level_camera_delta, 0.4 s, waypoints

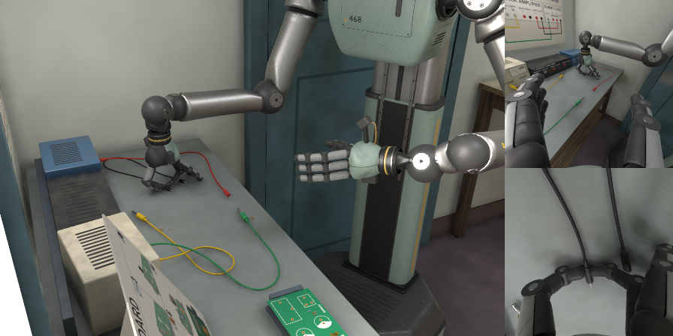R -240 692 1233, 2 100 2, 77 -3 63, 4, tips 0 -13 127, 23 98 133, 0 8 129, -23 98 132. L 146 484 1015, -84 17 52, 53 0 85, 126, tips 0 76 145, 23 -74 147, 0 -74 147, -23 -74 147. Base. Camera 691, 0 45 89, 100 0 0

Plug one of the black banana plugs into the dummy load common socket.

R500500500500500500496t500516490i500492506m500477482r500492506 L500500500500500500500 B500500500
